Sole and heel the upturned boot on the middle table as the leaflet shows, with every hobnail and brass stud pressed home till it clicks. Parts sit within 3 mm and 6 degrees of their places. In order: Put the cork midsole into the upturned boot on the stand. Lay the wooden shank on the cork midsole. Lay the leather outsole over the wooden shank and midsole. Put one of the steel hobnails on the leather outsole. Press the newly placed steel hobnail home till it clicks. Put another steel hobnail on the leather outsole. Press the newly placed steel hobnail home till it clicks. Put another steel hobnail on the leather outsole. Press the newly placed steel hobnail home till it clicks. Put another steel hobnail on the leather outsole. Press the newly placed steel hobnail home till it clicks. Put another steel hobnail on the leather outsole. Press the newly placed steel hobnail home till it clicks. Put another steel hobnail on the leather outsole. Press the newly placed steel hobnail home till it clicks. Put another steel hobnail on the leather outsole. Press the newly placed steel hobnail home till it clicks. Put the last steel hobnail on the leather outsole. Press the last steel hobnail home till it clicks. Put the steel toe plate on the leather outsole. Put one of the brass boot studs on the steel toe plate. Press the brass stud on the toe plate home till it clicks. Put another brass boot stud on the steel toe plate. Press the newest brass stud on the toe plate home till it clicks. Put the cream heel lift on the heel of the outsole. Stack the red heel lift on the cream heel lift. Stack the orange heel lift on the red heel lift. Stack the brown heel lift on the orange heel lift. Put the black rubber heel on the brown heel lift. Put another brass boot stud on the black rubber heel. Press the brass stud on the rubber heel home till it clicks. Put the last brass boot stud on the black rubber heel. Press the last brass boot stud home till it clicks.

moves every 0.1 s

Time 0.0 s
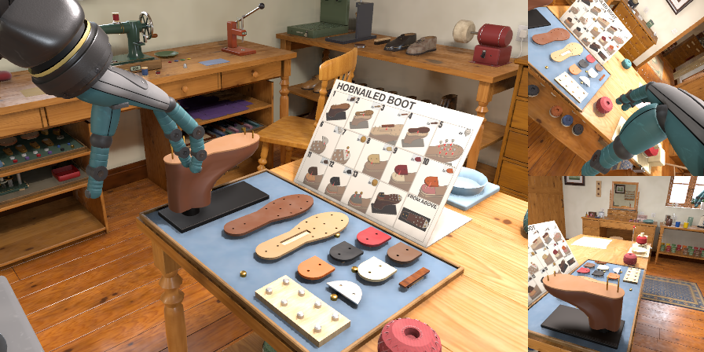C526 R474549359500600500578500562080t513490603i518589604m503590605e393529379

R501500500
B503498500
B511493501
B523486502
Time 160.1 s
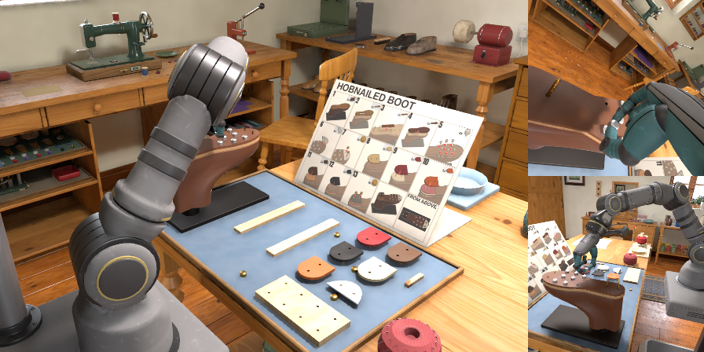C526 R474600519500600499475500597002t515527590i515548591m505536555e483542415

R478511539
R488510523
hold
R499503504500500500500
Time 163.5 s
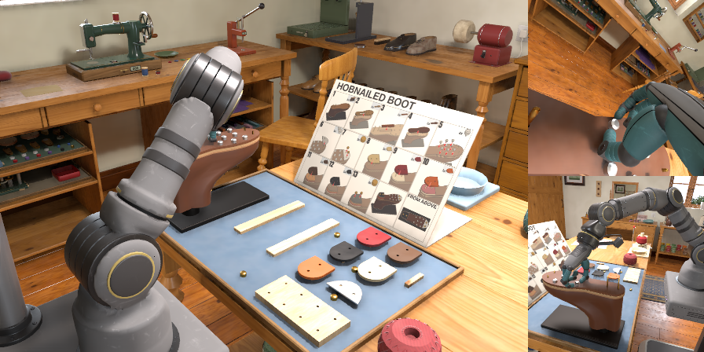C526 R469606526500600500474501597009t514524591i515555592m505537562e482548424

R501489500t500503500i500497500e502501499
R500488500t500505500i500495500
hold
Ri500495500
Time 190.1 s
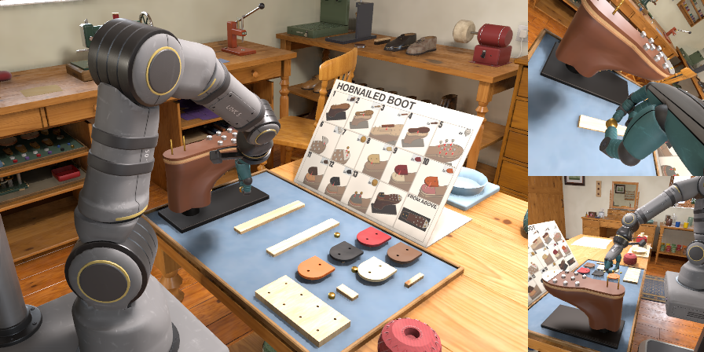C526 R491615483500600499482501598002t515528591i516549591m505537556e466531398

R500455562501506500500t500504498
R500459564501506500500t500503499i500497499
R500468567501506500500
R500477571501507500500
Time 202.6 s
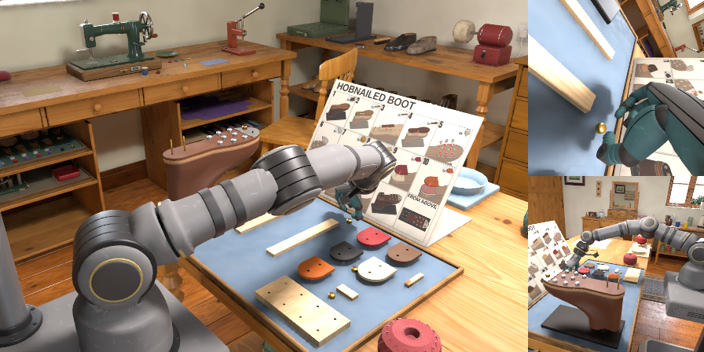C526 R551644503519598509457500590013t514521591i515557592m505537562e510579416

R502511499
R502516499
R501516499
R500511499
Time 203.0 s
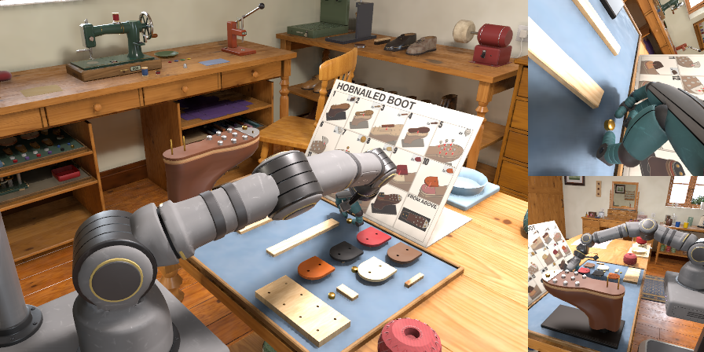C526 R552648502519598509457500590013t514521591i515557592m505537562e510581416

hold
hold
Rt501503500i500497500
Rt501505500i500495500
hold
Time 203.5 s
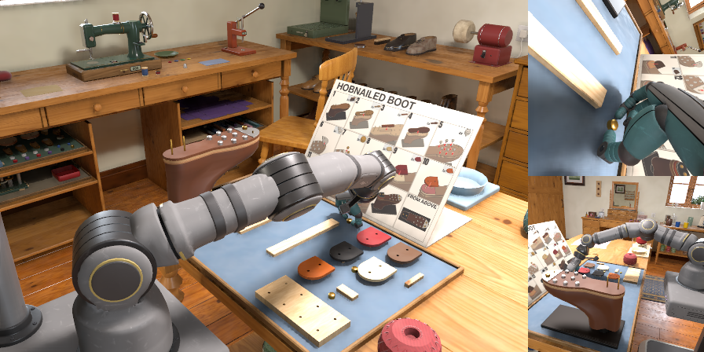C526 R552649502519598509457500591009t514524591i515554591m505537562e510582416

Ri501495501
Rt500502500i500496501
Ri500496501
Rt500502500i500495500
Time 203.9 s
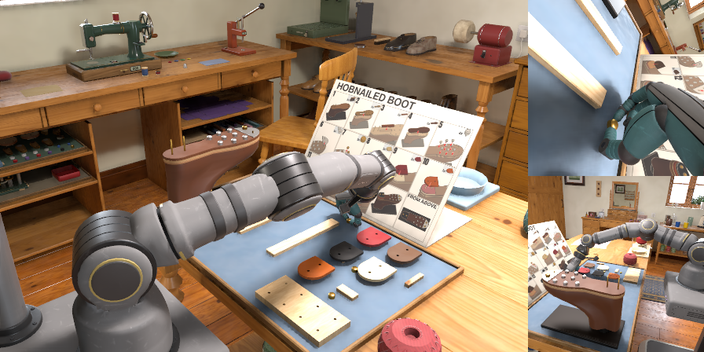C526 R551649502519598509457500590004t514526591i515550592m505537562e510581416

Rt500503500
Rt500500499i500499499
Rt501502498i501498498m500500497
hold
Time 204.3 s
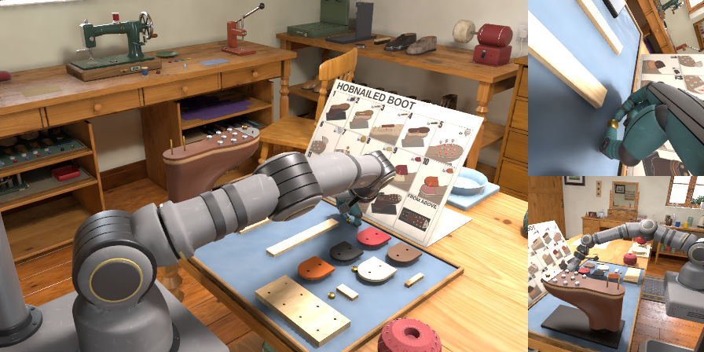C526 R552649502519598509457500590003t515527590i516549591m505537561e510582416

Rt501503499i501496499
R500501500m500500497
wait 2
Rm500500497
hold
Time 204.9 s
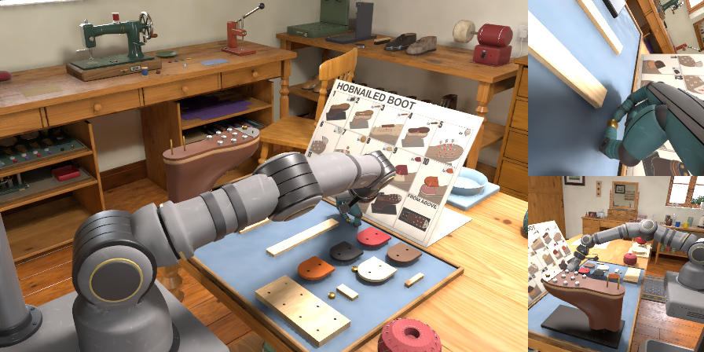C526 R552649502519598509457500590003t515527590i516548591m506537557e510582416

hold
R500497499
R499493500
R499483500
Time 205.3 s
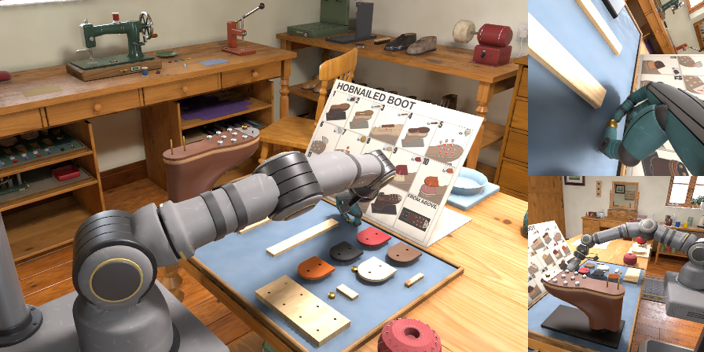C526 R551648502519598509457500590003t515527590i516548591m506537555e510581416

R497473501i500497499m500501499
R490463506500502500500i500498499m500501500
R480456511500504500500m500500501
R469451519500506500500m500499502
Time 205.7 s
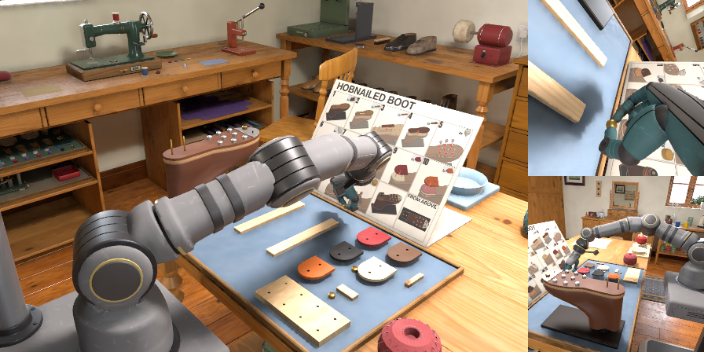C526 R548638504519598509459500591003t515527590i516548591m506537555e509575415

R460448523500507500500e482460502
R455447527500508501500
R453447527500508501500
R453447528500508501500i500497499
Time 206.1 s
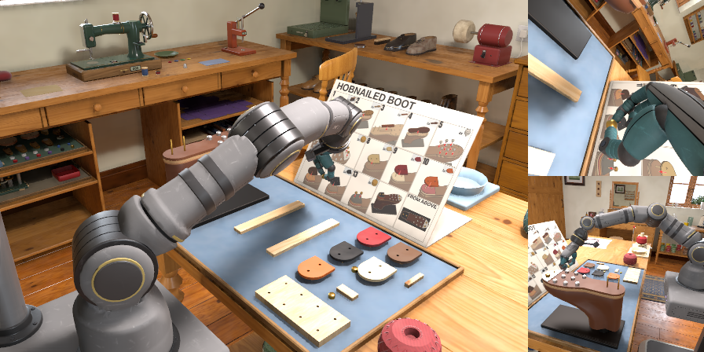C526 R535622512520598507467500594003t515527590i515548591m506536556e503563416

R452447528500508500500
R452447529500509500500t500504499i500496499m500501499
R450449529500509500500t500503499i500497499
R447456531500510500500t500502499m500501500
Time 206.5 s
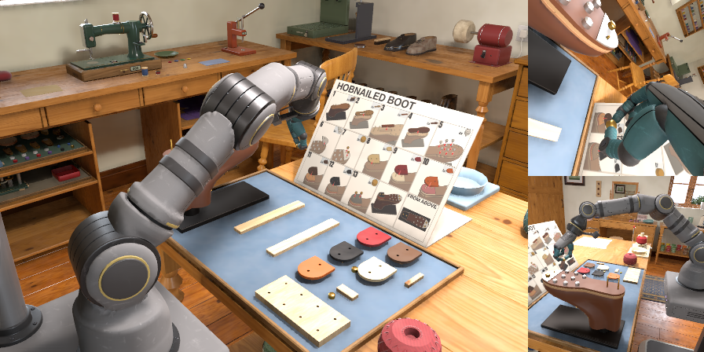C526 R520606521520598505476500597003t515527590i515548592m506537555e493554421

R443466533500510500500m500500501
R440479536500511500500
R440491535501510500500
R450501529501509500500
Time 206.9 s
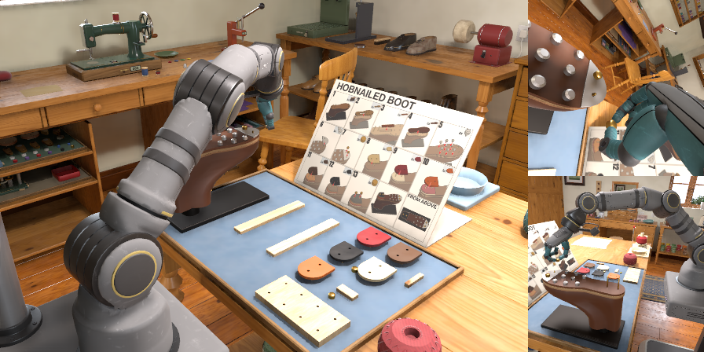C526 R502600531520598502486500599003t515527590i515548592m506537556e482550427

R463507521501506500500
R479507512
R490505506500502500500
hold
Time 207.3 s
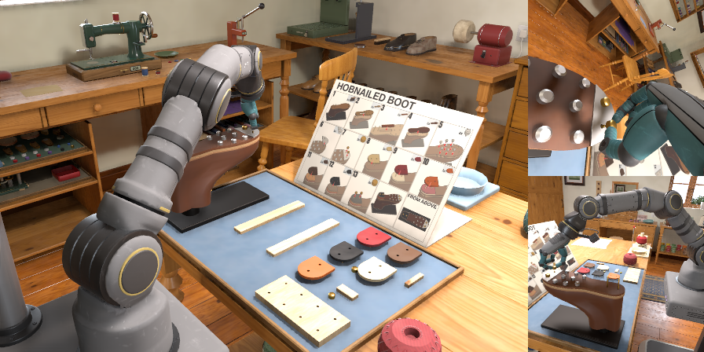C526 R495602535521598502491500600003t515527590i515548592m506537556e477551431

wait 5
R502499499
hold
hold
hold
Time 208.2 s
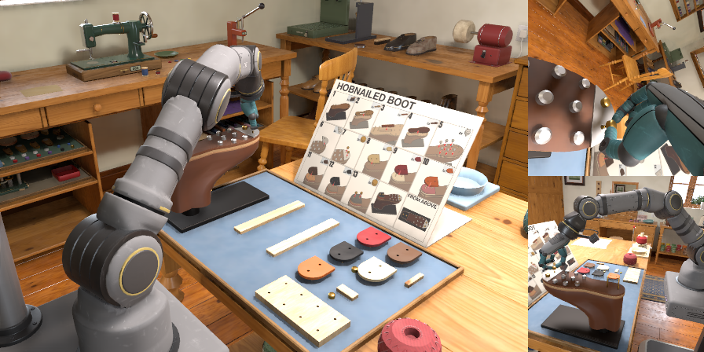C526 R495602536521598502491500600003t515527590i515548592m506537556e477551432

hold
R500502499
R500504499
R500506499
R500506499t500502500
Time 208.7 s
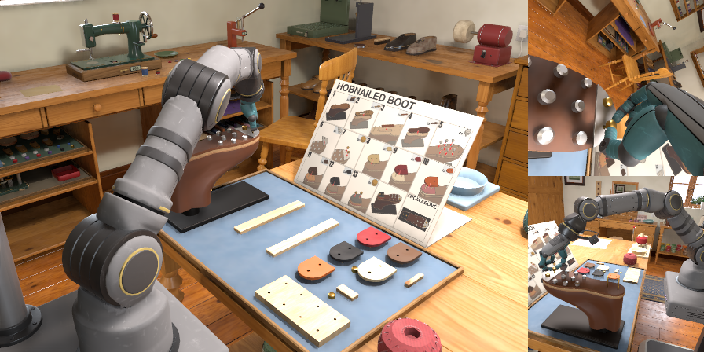C526 R495603535521598502491500600003t515527590i515548592m506537556e477551432

Rt500501500i500499500
R501502499t500499500i500501500
Rt500499500i500502500
Rt500498500i500502500
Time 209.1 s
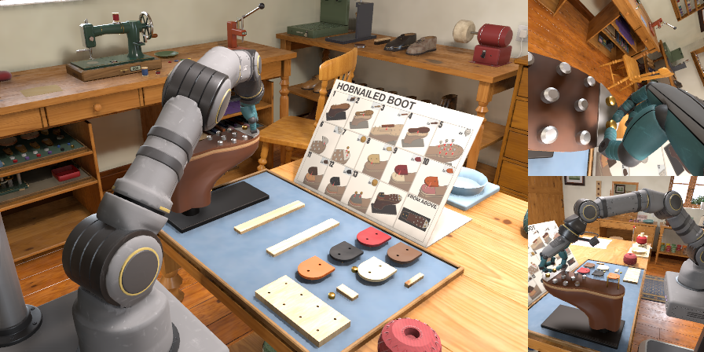C526 R495604535521598502491500600005t515526591i515550592m506537556e477551432

Rt500497500i500503500
Rt500496500i500504500
Rt500499500i499504500m500499503
Ri499503499m500499504
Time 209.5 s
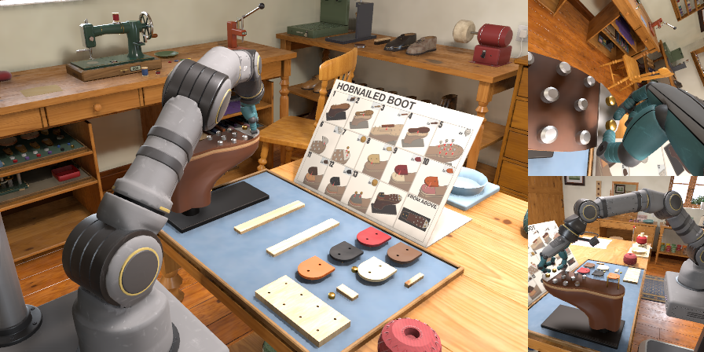C526 R495604535521598502491500600010t515523591i515554592m506537558e477551432

Rm500500504
Rm500500503
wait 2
R501499499500500502500m500500501
R501498499500500505500
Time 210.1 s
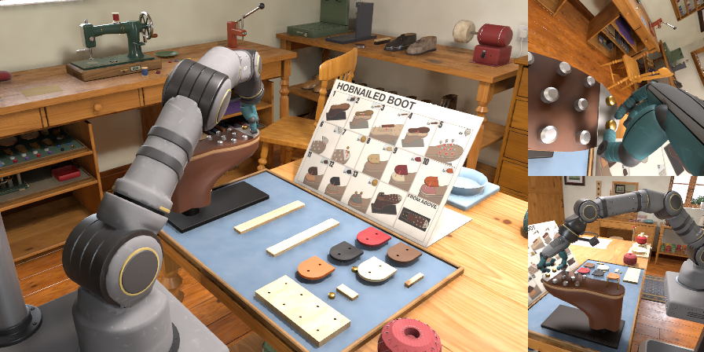C526 R495604535520598502491500600009t515524591i514555591m506536562e477551432

R501497499499500507500
R501496499499500508500
R501496499499500508500
R501496499500500508500
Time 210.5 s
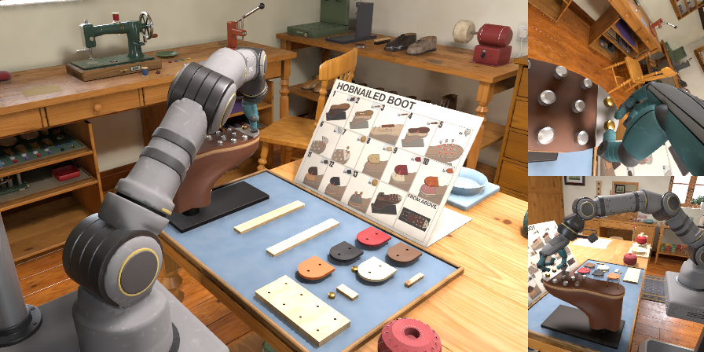C526 R495604535513599501491500600009t515523591i514555591m506536562e479553432

R501497499500500508500
R501497499499500508500
R501497499499500508500
R502496499499500508500
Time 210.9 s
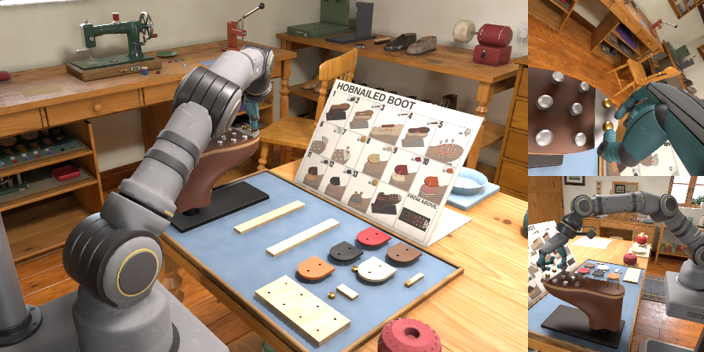C526 R495603535505600500491500600009t515523591i514555591m506536562e481554433

hold
R501498499
hold
Rt500503500i500498500
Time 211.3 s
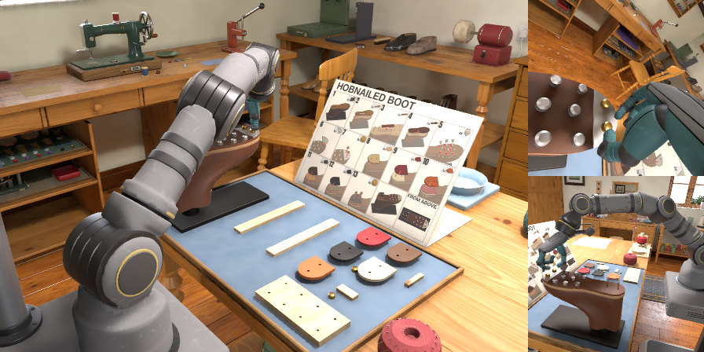C526 R495602535500600500491500600009t515523591i514555591m506536562e482556433

Rt500505500i501495500
hold
Ri501495500
Ri500495500
